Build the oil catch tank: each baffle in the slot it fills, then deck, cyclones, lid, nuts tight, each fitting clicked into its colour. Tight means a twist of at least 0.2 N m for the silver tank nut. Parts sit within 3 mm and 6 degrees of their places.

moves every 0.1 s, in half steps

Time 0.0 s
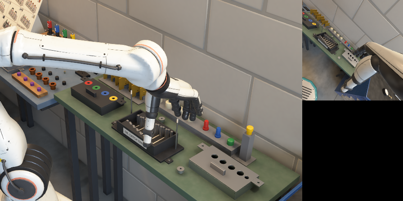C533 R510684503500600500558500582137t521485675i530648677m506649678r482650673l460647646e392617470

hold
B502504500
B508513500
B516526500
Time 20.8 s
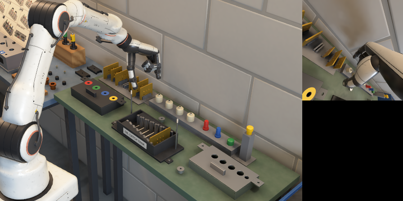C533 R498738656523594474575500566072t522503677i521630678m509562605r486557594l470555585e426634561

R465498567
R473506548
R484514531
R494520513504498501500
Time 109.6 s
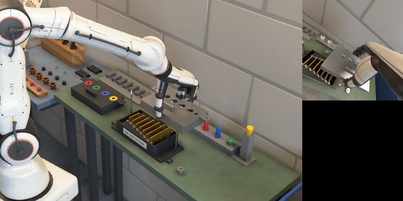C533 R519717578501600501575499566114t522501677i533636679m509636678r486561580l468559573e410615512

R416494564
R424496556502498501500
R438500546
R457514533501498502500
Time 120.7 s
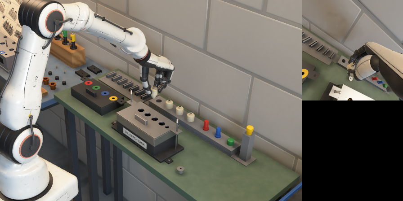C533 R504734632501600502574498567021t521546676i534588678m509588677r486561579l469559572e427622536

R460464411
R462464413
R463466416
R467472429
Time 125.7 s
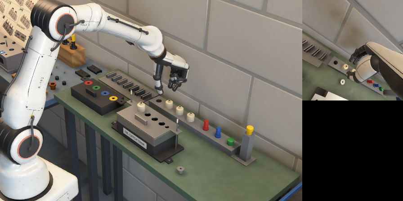C533 R519735635498600499574502567042t521535676i534598678m509598678r486557594l470555585e435626541

R516550515
R506540506
R502526501
R499514498
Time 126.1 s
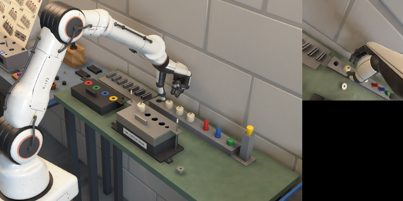C533 R521744637499600500574501567042t521535676i534598678m509598678r486557594l470555585e439629545

hold
R501500498
R501498498
hold
hold
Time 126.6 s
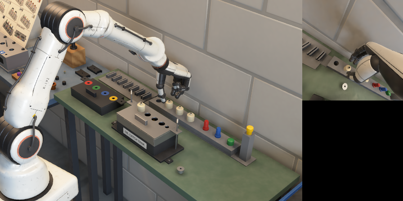C533 R522745637500600501574500567042t521535676i534598678m509598678r486557594l470555585e439629545

R498506499
R498516499
R499524498
R499526498
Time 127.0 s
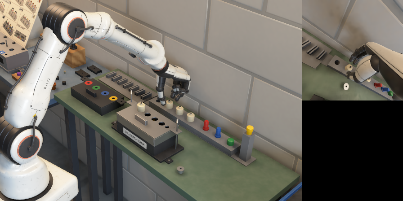C533 R521749637500600501574500567042t521535676i534598678m509598678r486557594l470555585e440630546

R499524498
R499520498501500498500
R499510498
hold
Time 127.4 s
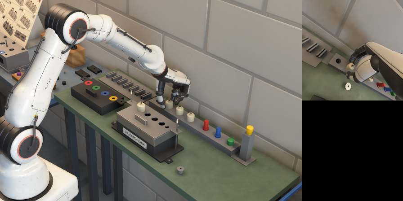C533 R521752637500600501574499567042t521535676i534598678m509598678r486557594l470555585e441631547

hold
Rt500502500i500498500m500498500
Rt500507500i500492500m500492500
Rt500511500i500489500m500488500
Rt500510500i500488500m500489500
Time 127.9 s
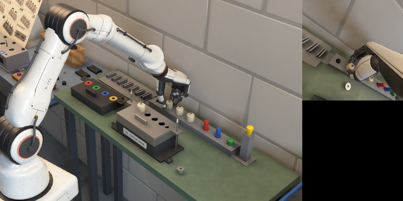C533 R521752637500600501574499567024t521543676i534589678m509588678r486557594l470555585e441631547

Rt500504500i500495500m500495500
Rt500501499i499499499m500499499
Rt501507498i499498499m499497498r500501497l500501498
Rt502513496i499495498m499495497r500500496l501500496
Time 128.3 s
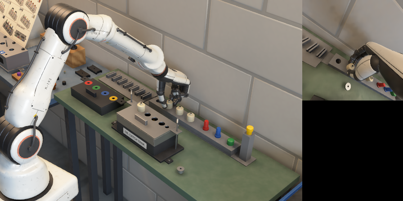C533 R521752637500600501574499567022t521544676i534588678m509587678r486557592l470556583e441631547

Rt502514496i499493498m500494497r500500496l501501496
Ri499492498m500493498r500500496l501501496
Rt501513497r500500496l501501496
Rr500501496
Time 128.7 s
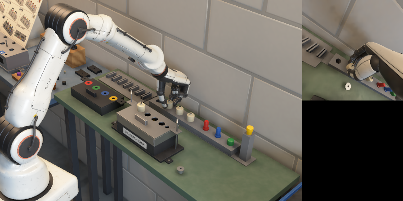C533 R521752637500600501574499567021t522545676i534588678m509586678r486557587l470557578e441631547

Rr500501496l500501497
Rr499501496l500501497
hold
Rr499501497l500501497
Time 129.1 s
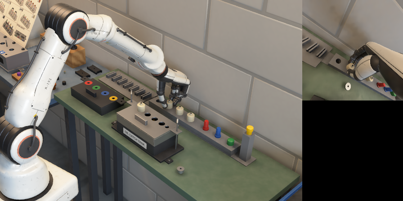C533 R521752637500600501574499567021t522545676i534588678m509586678r486558583l470558575e441631547

R499488498
R499476498
R497458495t500513496r500502498l500501499
R496446493
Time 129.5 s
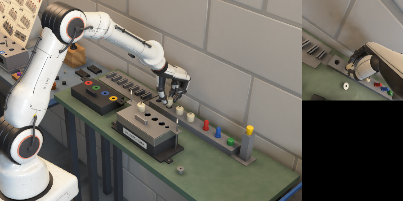C533 R521746637501600501574499567021t521545676i534587678m509586678r486560580l469560572e439630546

R490442484
R483444472
R471450451
R460456433
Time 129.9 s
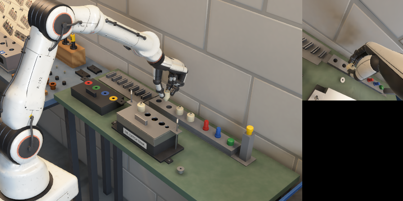C533 R516735629501600501574498567021t521545676i534587678m509586678r486560579l469560572e433624538

R453462421
R450466416
R448470415
R450470418498500501500
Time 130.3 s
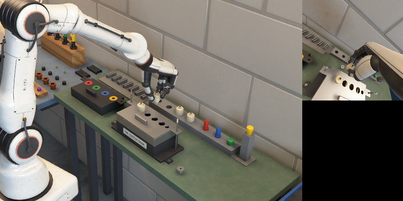C533 R507728613501600502574498567021t521545676i534587678m509586678r486560579l469560572e419617523

R458476431
R469484445
R480502463
R487518479
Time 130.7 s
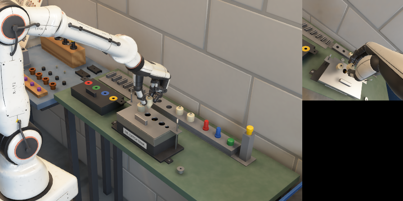C533 R500726600502600502574498567021t521545676i534587678m509586678r486560579l469560572e409615513

R495526490
R497526495
R500514500
R500506500
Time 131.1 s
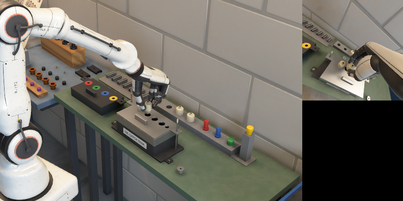C533 R499730600501600501574499567021t521545676i534587678m509586678r486560579l469560572e411615514

hold
hold
hold
R501508498
R501520498
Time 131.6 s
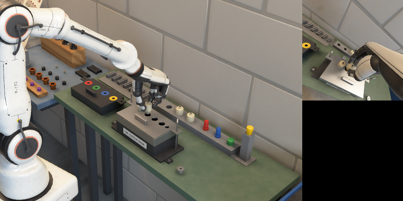C533 R500731600501600501574499567021t521545676i534587678m509586678r486560579l469560572e411615515

R498526499
R498524499t501510497i499494498m500495498r500501500
R500514500t500503499i500498499m500498499
Rt500499500i500501500m500501500r500499500
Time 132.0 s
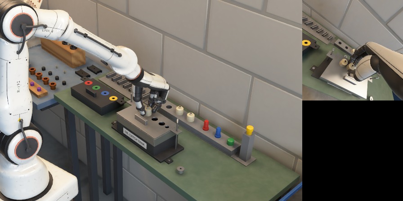C533 R500736600501600501574499567021t521544676i534587678m509586678r486561579l469560572e413615517

Rt500499500i500502500m500502500r500499500
Rt500499500i500502500m500502500
Rt500498500i500502500m500502500
Rt500495500i500506500m500507500r500500502l500499502
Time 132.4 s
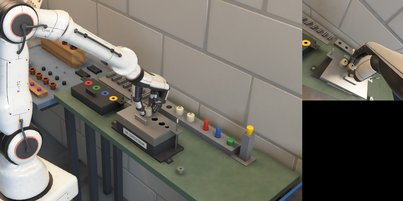C533 R500736600501600501574499567026t521542676i535590678m509589678r486560580l469560572e413615517

Rt501492500i499508500m500509500r500499502
Rt501494500r500498508l501497507
Rm500504500r500498506l502496506
Rl501498507
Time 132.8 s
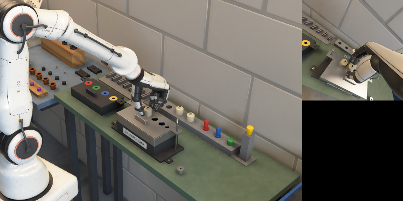C533 R500736600501600501574499567040t521537676i534598678m509598678r486558587l469556579e413615517

Rt500497501r500500503l501499505
Rr500500503l500501504
Rt500496501r500500503l500500503
Rr500500503
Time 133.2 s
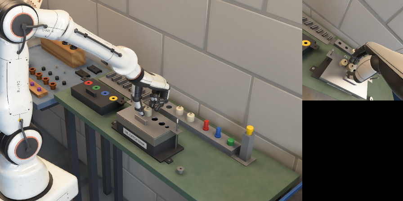C533 R500736600501600501574499567041t521536676i534598678m509598678r486557590l469556584e413615517

Rr500500503
Rt500496501l501500500
R497498497
R497490497t500495501
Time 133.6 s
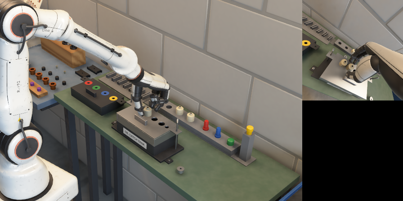C533 R500736600501600501574499567041t521536677i534598678m509598678r486557593l470555585e413615517

R499478498
R501462498
R504452501t500498500
R510458507t500502499
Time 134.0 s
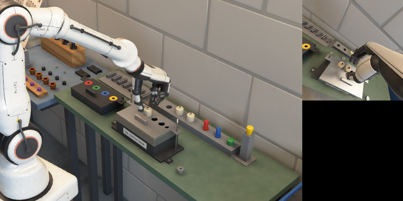C533 R500728600501600501574499567045t521532677i534598678m509598678r486557593l470555585e410615514

R522474517t500503499
R537494530
R552506541t500501500
R564514551
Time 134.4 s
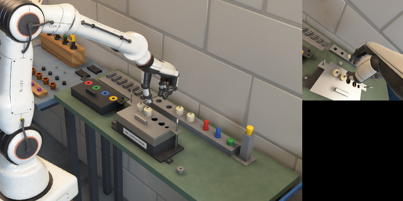C533 R509727608500600500574500567043t521534676i534598678m509598678r486557593l470555585e417616519

R572516558
R574518558
R574520558502500499500
R563528548
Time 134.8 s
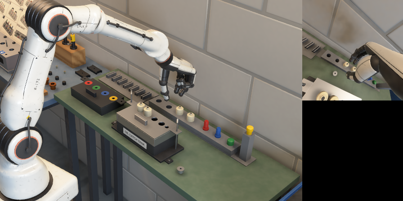C533 R525731621499600500574501567042t521535677i534598678m509598678r486557593l470555585e432622533

R547536537
R530546524
R517550513
R507540504
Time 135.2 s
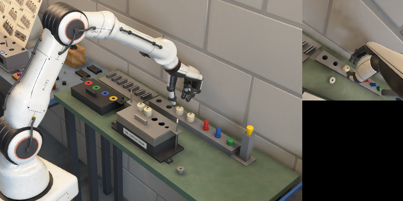C533 R531742626499600500574501567042t521535677i534598678m509598678r486557593l470555585e441628540

R502526501
R498512499
R498506499
hold
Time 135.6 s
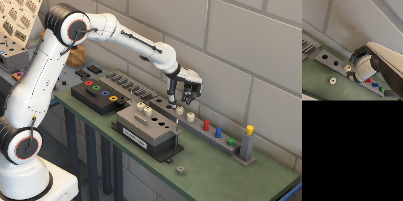C533 R532745626500600501574499567042t521535677i534598678m509598678r486557593l470555585e442629541

hold
hold
R497506497
R497514497
R498524499
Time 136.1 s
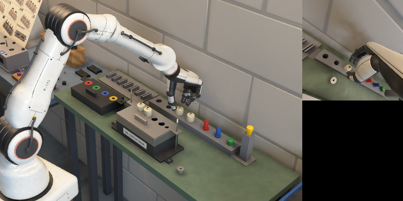C533 R531746626500600501574499567042t521535677i534598678m509598678r486557593l470555585e443629541

R498526499500500500500
R496526499
R498518499500500500500
R499508498
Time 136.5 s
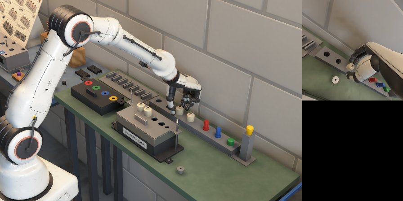C533 R531752626500600500574500567042t521535677i534598678m509598678r486557593l470555585e445631543

hold
R499498498
Rt500502500i500497500m500497500
Rt500508500i500492500m500492500
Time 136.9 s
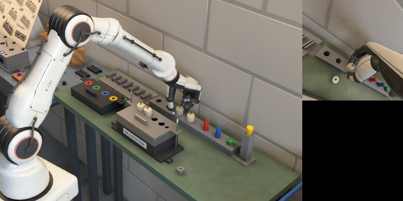C533 R531752626500600500574500567041t521535677i534597678m509598678r486557593l470555585e445631543

Rt500512500i500488500m500488500
Rt500511500i500489500m500489500
Rt500503500i500494500m500495500
Rt500502499i499498499m500499499
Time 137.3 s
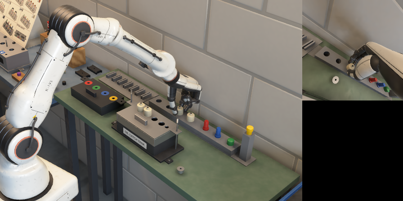C533 R531752626500600501574500567023t521544677i534587679m509588679r486557593l470555585e445631543

Rt501508497i499496498m500497497r500500497l500500497
Rt501514496i499494498m500494497r500500496l501500496
Rt501514496i499493497r500500496
Rt501514496i499491497m499493497r499500496l501501496
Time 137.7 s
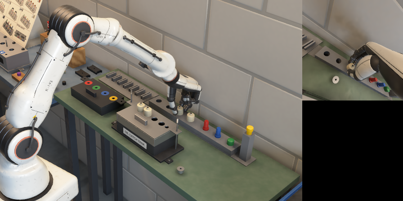C533 R531752626500600501574500567021t521545676i534588678m509588678r486557589l470556581e445631543

Rm499492497r499500496
Rr500501496l501501497
Rm500493498r500501496l500501497
hold
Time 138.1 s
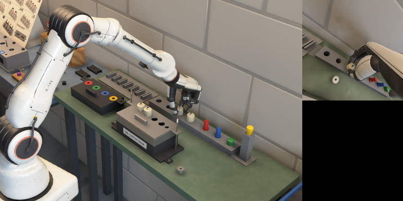C533 R531752626500600500574500567021t521545676i535587678m509587677r486558585l470557577e445631543

R498500499r500501496l500501497
R498498499
R499488498r499501497l500501497
R499476498r499502498l500501498
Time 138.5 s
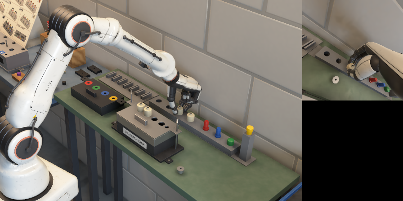C533 R531752626500600500574500567021t521545676i535587678m509587678r486559581l469558574e444631543

R497460495
R494448492
R483448480
R473452467
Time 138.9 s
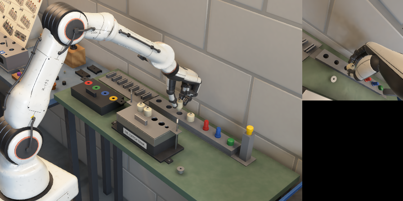C533 R530742624500600501574499567021t521545676i535587678m509587678r486560579l469559572e440627539

R461458449
R451460435
R444460429
R441460426
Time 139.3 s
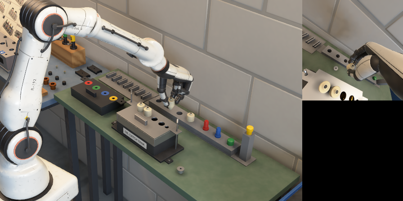C533 R520733611501600501574498567021t521545676i535587678m509587678r486560579l469559572e427619527

R444462429
R448466432
R457472443
R465484456
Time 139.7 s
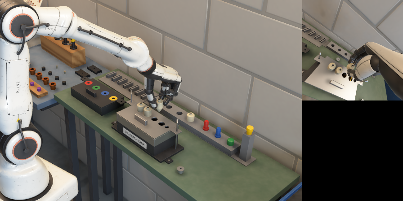C533 R509726597501600502574498567021t521545676i535587678m509587678r486560579l469559572e413615515

R477502472
R488518484
R496524493
R499524496
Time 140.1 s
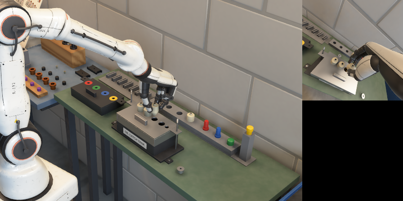C533 R505728593500600501574499567021t521545676i535587678m509587678r486560579l469559572e410615513

R499514498
hold
R500500500t503513497i498491498r500501500
hold
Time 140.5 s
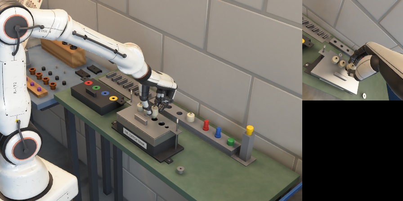C533 R505730593500600501574500567021t521545676i535587678m509587678r486560580l469559572e411615514

hold
hold
R500508500
R502520501
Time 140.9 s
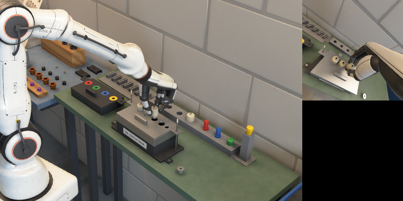C533 R505731593500600501574500567021t522545676i534587678m509586678r486561580l469559572e412615514

R502526499
R501522498t501511497i498494498m500496498
R498512499t500504499i499498499m500499499
R498504499t500499500i500501500m500501500
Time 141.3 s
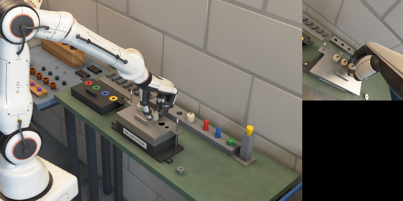C533 R506736593500600500574500567022t522544676i534587678m509587678r486561580l469559572e414615516

Rt500499500m500501500
Rt500498500i500502500m500502500
Rt500498500i500502500m500502500
Rt500494500i500507500m500506500r500499502l500499502
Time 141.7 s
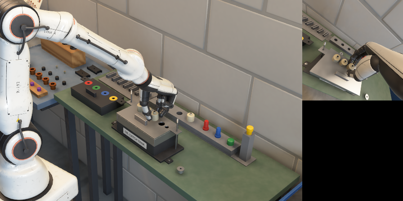C533 R506736593500600501574500567026t522542677i534590678m509589678r486561580l469559572e414615516

Rt500492500i500509500m500509500r500498506
Rt500495500r500498505l501498507
Rt500497500r500498509l501499505
hold
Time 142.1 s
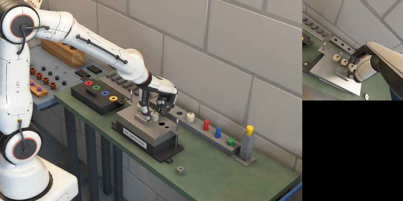C533 R506736593500600501574500567040t522537676i534598678m509598678r486558587l469557578e414615516

Rt499497500r500499506l501498504
Rt499496500l501498504
Rt499496501r500500502l501499504
Rr500500501
